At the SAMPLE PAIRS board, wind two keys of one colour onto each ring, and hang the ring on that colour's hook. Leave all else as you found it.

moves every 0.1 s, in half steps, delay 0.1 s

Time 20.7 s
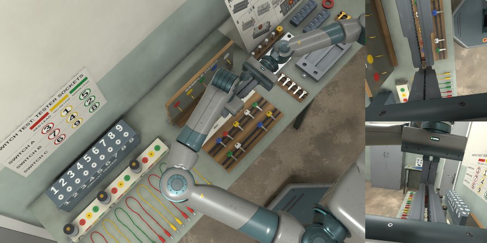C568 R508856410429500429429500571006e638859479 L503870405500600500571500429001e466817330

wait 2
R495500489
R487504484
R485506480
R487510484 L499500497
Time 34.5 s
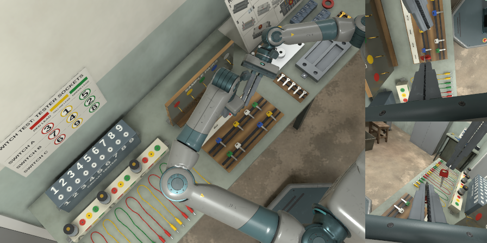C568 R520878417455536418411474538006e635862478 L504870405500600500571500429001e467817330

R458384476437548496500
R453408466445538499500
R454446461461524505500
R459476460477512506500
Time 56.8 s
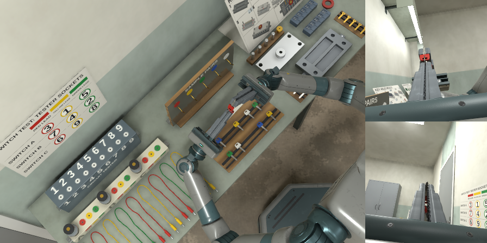C568 R511863413441444442430500571006e633919443 L508874410561450561571500429001e503927294

R502498497500498500514 L501498498
hold
L501498498
R503498499
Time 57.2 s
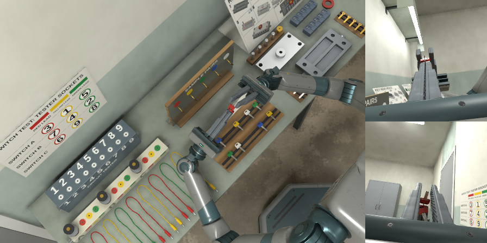C568 R511863413442444442429500571020e633919443 L508874410561450561571500429001e504927294

R503498499
hold
R508504506
R519514515
R536534532507498500500 L500500500498500503500
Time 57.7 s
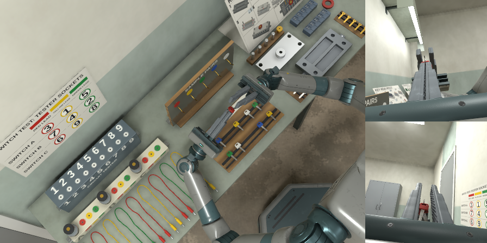C568 R511863413442444441429500570020e633919443 L508874410561450561571500429001e503927294

R555552544519494501500 L497506501490500510500
R563566550538488501500 L492514502481498521500
R563574546555480501500 L486522503471496531500
R559576538569474501500 L479530503462496542500
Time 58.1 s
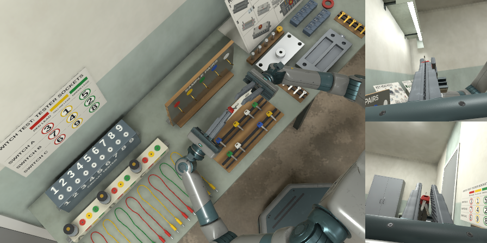C568 R518871419443449436427494568020e640916447 L507875410563455563571500429001e500925292

R556574531575470500500 L472536503455496549500
R553572529578470500500 L468540500450496553500
R551570528578470500500 L467542499447494556500
R549568528578470502500 L465542498447494556500
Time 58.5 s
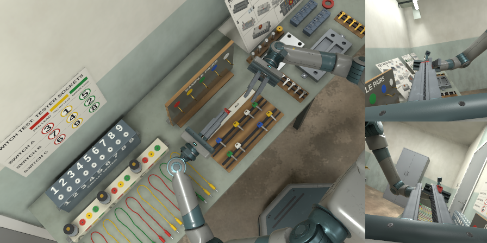C568 R528883425455479413418471550020e640902460 L503881411569488571572502431001e485911286

R547568530578470502500 L462542496446494558500e412374494
R543568529577472501500 L458544494446494558500e423376510
R540570530578472500500 L456542494446494558500e433380524
R536572529578472500500 L455540491447494556500
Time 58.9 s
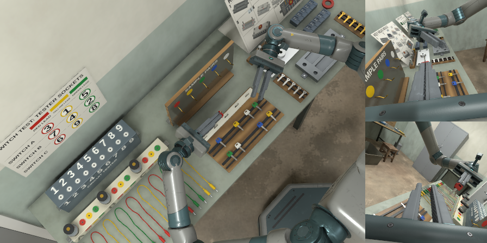C568 R535895430470518406413455519020e637889468 L498888411564531571573505432001e471892283

R534572528579470501500 L453538490447494556500
R531572526579470501500 L452538489447494556500
R525572524579472501500 L449536490446494558500
R520572521577472501500 L446534490446494558500
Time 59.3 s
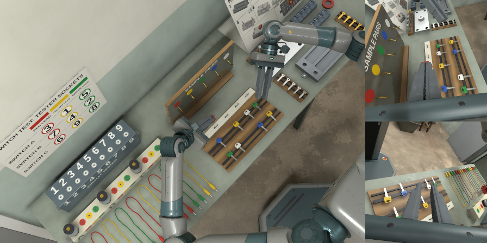C568 R541907434484557420413454484020e635878473 L490895410546568558573508432001e463875290

R513572516577472501500 L444530493446494558500
R508572513577472501500 L441530494446494558500
R502572508577472501500 L438530499446494558500
R498568506574472502500 L432530507451496551500
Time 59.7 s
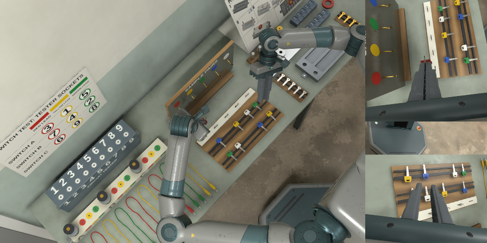C568 R543921438496589455419471450020e629871475 L479902409514594531572512431001e460860309

R496562507569474501500 L428530524462496542500
R497550505559478502500 L433526534475498526500
R497536505545484502500 L445520538
R499522502529490500500 L459514535496500507500
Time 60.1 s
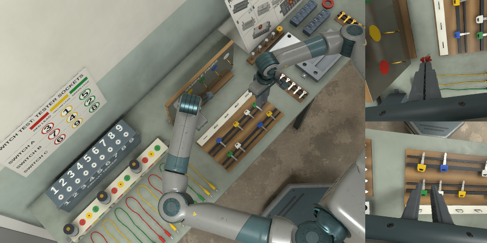C568 R543931439500599487426491433020e623870474 L469907412493599512570513430001e463856321

L470510530
R501504498 L474508528
R501500498502500501500 L476508525
L480512523
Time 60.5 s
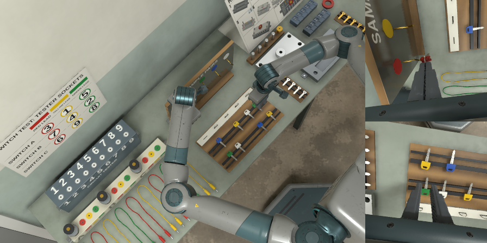C568 R542934439500600500430500429020e620870473 L463909418490599509570513430001e465855327

L483518518
L488518511
L494512505
L499504502500500500500
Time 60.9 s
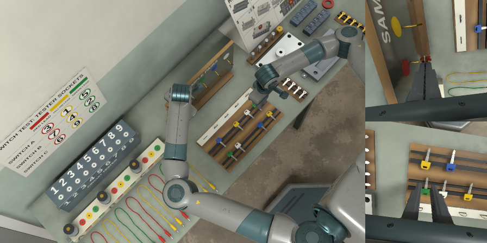C568 R542934439500600500429500429020e620871473 L459912421490599510570514430001e466856330

hold
hold
hold
L501500498500500500515
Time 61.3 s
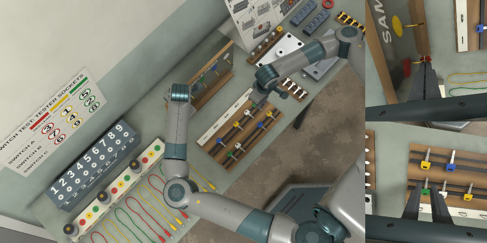C568 R542934439500600500429500429020e620871473 L459912422490599510570514430001e466856331

hold
hold
hold
hold
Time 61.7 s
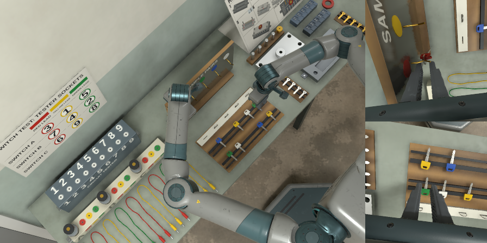C568 R542934439500600500429500429020e620871473 L459912422490599509570513430016e466856331

hold
L500492493
L496482485
L501474470
L515468452e483484464
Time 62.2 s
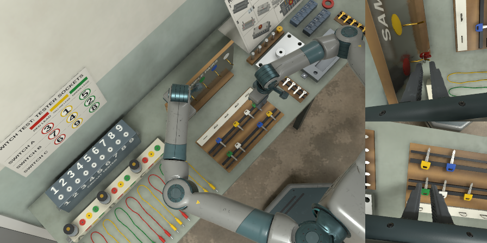C568 R542934439500600500429500429020e620871473 L458911420490599510570513430016e465856329

L547484445498500499500
L582510447498500496500
L611548464495500494500
L624582488491500492500
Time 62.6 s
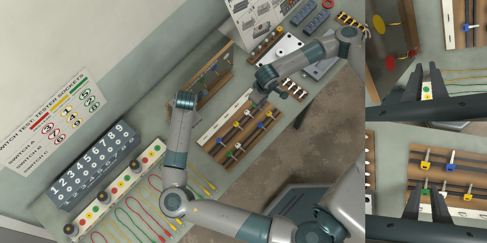C568 R542934439500600500429500429020e620871473 L466910413491599509570513430016e463855323

L621602510488500489500
L611604525487500487500
L592590529489500488500
L569568527492500490500
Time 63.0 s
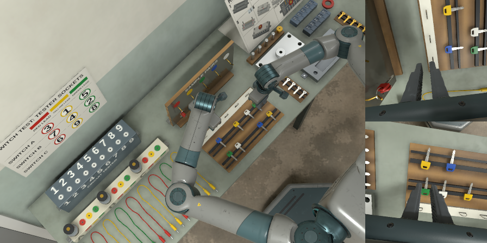C568 R542934439500600500429500429020e620871473 L485926414497600503571504430016e467865328

L544544518495500494500
L522522510
hold
R501498498
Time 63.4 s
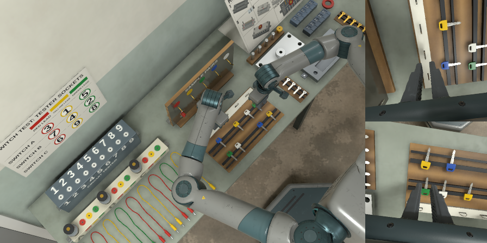C568 R542934439500600500429500429020e620871473 L492933417500600499571499430016e472870334

hold
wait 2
R499514497 L501512498
R499530497500502500500 L501528498
R498548496500504500500 L501546498
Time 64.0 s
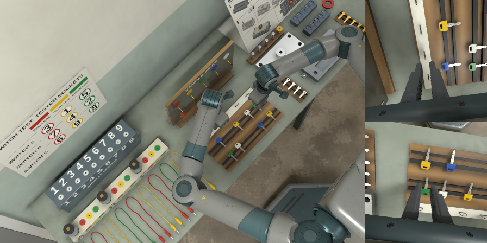C568 R542934439500600500429500429020e620871473 L492934417500600500571500429016e472871335

R498554496 L501552498
R498550496 L501548498
R499540497 L501538498
R501522498 L501520498
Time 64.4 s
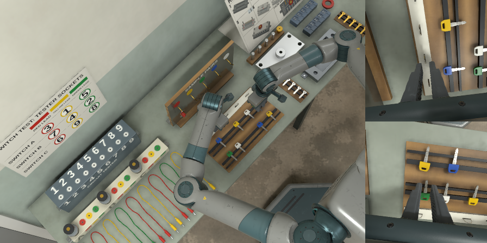C568 R542942439500600500428500430020e621875471 L493942417500600499571499429016e473875334

hold
hold
L501500498
hold
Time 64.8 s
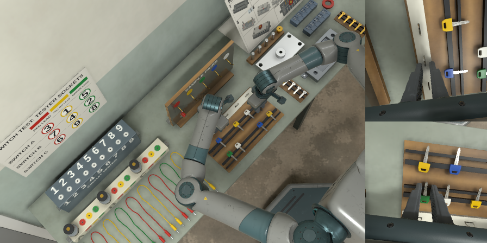C568 R542945439500600500428500430020e621877471 L493945417500600500571500429016e474876334

hold
R501502498500500500480 L501498498500500500484
hold
hold
R502502497
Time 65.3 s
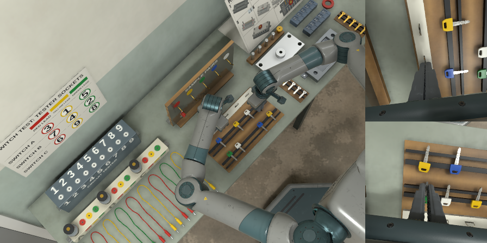C568 R542945439500600500428500430006e621877471 L492945417500600500571500429001e474877334

hold
hold
R502484497 L501486498
R502462497498502499500 L501472498
R502424497494506498500 L501448498
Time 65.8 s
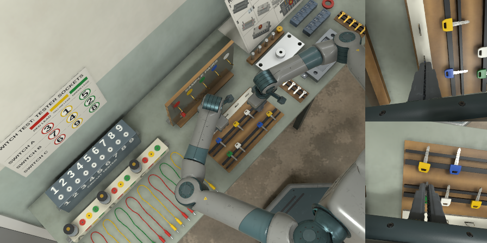C568 R542944439500600500428500430006e621877471 L492944417500600500571499429001e474876334

R502396497486510500500 L502426497e488460507
R504382493468522500500 L503396495e484444506
R504382491450534500500 L508372491
R504390491438544499500 L515354486
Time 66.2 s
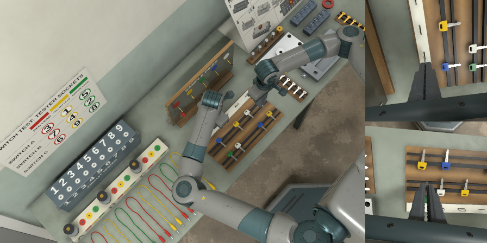C568 R542929438499599490423493436006e622871473 L493932417500600500571500430001e472871334

R501398491431546499500 L522348479500500500500e476402503
R500406490431548499500 L527346470e472372495
R497408491430548500500 L528344466e474356492
R493408488431548499500 L531344461e481352489
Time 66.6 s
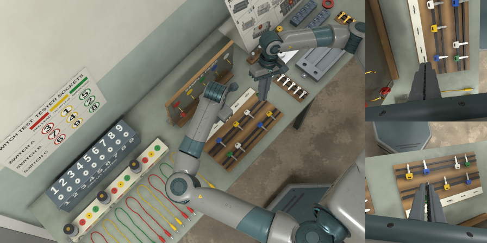C568 R542912437492589455410474465006e629869475 L496907414500600501571501429001e468856334

R488406485430548500500 L533346462e491364489
R479400481431550499500 L532356464e497366486
R471396475431550499500 L527372468e504388491
R459388467431550499500 L522398474
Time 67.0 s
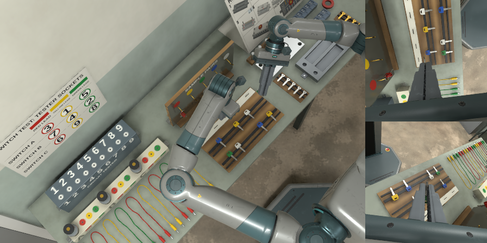C568 R540897435475565429405468503006e638872476 L501883408500600501571501429001e465833332

R449382458432550500500 L516428480
R435378446433550498500 L509458487
R423374438436550498500
R416376428438548499500
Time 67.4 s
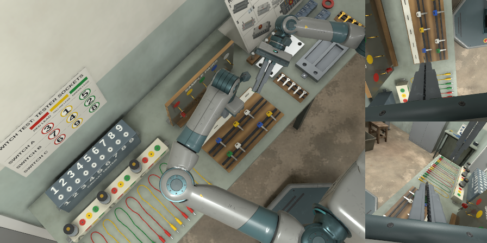C568 R531878429453536419412477541006e644876474 L503871405500600500571500429001e466821331

R411380425441544498500
R414400424447538503500e464534482
R420422426456530504500
R435456436468518507500
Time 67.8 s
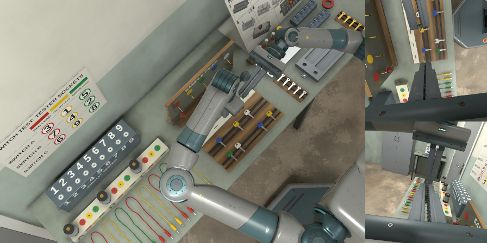C568 R516859418434512425425495565006e641880473 L503871405500600500571500429001e466821331

R453482449480510508500
R472498466
hold
R497498491499500502500
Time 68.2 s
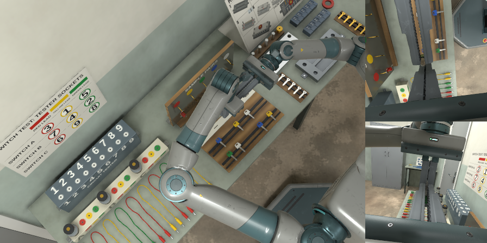C568 R508856410430500429429500570006e635885470 L503871405500600500571500429001e466821331

hold
hold
hold
hold
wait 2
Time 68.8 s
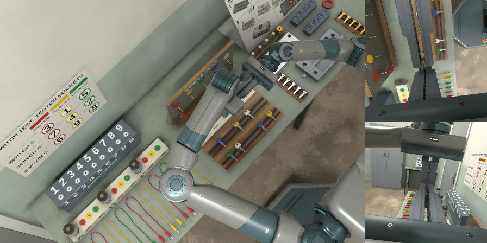C568 R508856410430500429429500570006e634886469 L503871405500600500571500429001e466821331

R501498496
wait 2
R493502493
R489504488
R486508485
R489508488
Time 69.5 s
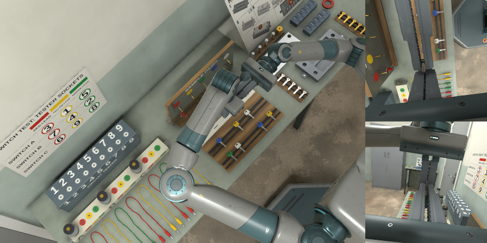C568 R507856409430500429429500570006e633886469 L503871405500600500571500429001e466821331

R494512491
R499514494
R501516496
R501516498
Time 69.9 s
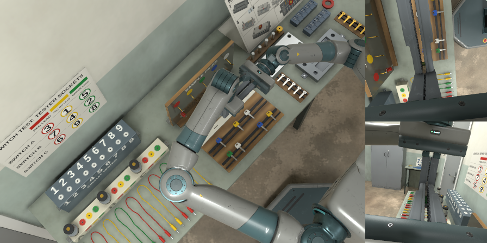C568 R506859408430500429429500570006e632887468 L503871405500600500571500429001e466821331

R501516498
hold
R501510498
hold
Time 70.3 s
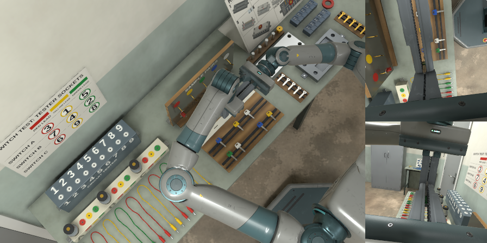C568 R506860408430498429429500570006e632889468 L503872405500600499571500430001e466821331

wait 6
R501496498
R499486497
R499486494
R497486493
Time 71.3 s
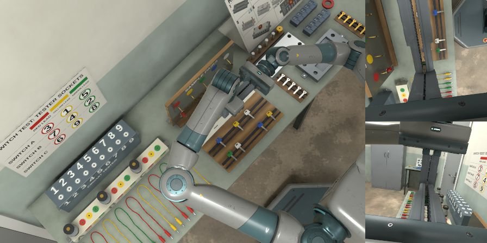C568 R506860408430499429429500570006e632888468 L503871405500600500571500429001e466821331

R497498493
R498506496
R499510497
R501512496
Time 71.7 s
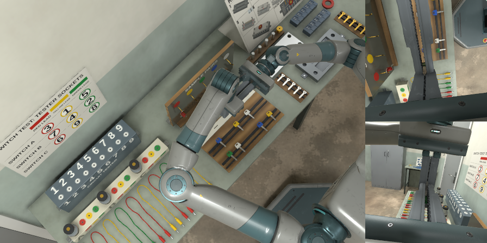C568 R505858407430500429429500570006e632887469 L503871405500600500571500430001e466821331

R501510496
R501508496
hold
hold
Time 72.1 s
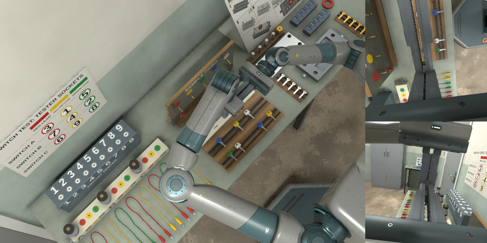C568 R505860407430500429429500570006e632888468 L503871405500600500571500430001e466821331

hold
R501500498
R504498501
R506498502494500505500
